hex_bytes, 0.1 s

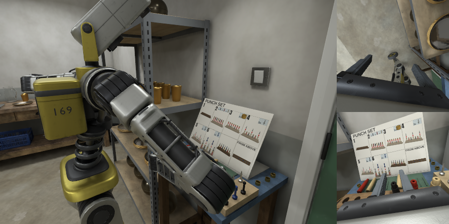R 121 372 676, 79 11 60, 61 1 -80, 35. L -454 338 1020, 0 100 0, 100 0 -8, 110. Base. Camera 482, 0 28 96, 100 2 0

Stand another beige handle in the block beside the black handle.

80F80A8447F1719803AEB800800800800800800000800800800
